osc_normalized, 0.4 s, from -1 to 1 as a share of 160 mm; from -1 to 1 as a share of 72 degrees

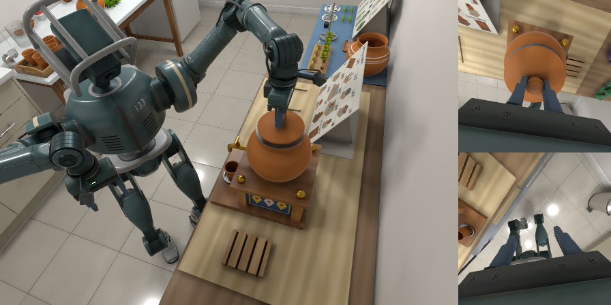R 320 -140 308, 0 1 -100, -1 -100 -1, 74. L 436 354 390, 0 0 -100, 59 -81 0, 31. Base. Camera 859 -34 955, -56 29 -78, 55 83 -9

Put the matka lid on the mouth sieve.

[0.000, 0.000, 0.000, 0.000, 0.000, 0.000, -0.35, 0.003, 0.001, -0.078, 0.000, 0.000, 0.000, 1.00, 0.000, 0.000, 0.000]
